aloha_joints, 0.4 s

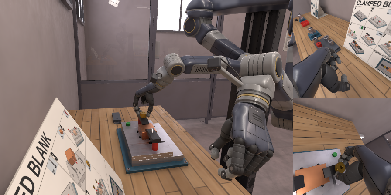R joints 93 -55 -76 108 -80 -64 50, 393 -207 934, 0 -1 -100, 35 -94 1, 26, tips 15 26 125, 24 67 126, 6 67 125, -10 43 56, -22 42 51. L joints 14 18 -16 101 -8 -77 56, 560 224 986, 30 -30 -91, -70 -71 0, 22, tips 17 -21 106, 17 -72 108, 6 -44 74, -10 -41 66, -21 -39 59. Torso joints 678. Base. Camera 871 383 1212, -62 -74 -27, -77 63 3
[0.247, 0.321, -0.284, 1.760, -0.143, -1.342, 0.976, 0.22, 0.017, -0.021, 0.106, 0.017, -0.072, 0.108, 0.006, -0.044, 0.074, -0.010, -0.041, 0.066, -0.021, -0.039, 0.059, 1.623, -0.960, -1.330, 1.891, -1.405, -1.111, 0.875, 0.28, 0.015, 0.026, 0.125, 0.024, 0.067, 0.126, 0.006, 0.067, 0.125, -0.010, 0.043, 0.056, -0.022, 0.042, 0.051, 0.678, 0.000, 0.000, 0.000]

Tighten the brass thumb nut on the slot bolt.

[0.247, 0.321, -0.285, 1.760, -0.143, -1.342, 0.977, 0.23, 0.017, -0.021, 0.106, 0.016, -0.072, 0.108, 0.006, -0.044, 0.074, -0.010, -0.041, 0.066, -0.021, -0.040, 0.059, 1.454, -0.753, -1.249, 2.042, -0.945, -1.105, 0.386, 0.40, 0.015, 0.020, 0.125, 0.024, 0.075, 0.126, 0.006, 0.073, 0.125, -0.010, 0.041, 0.060, -0.022, 0.040, 0.055, 0.678, 0.000, 0.000, 0.000]
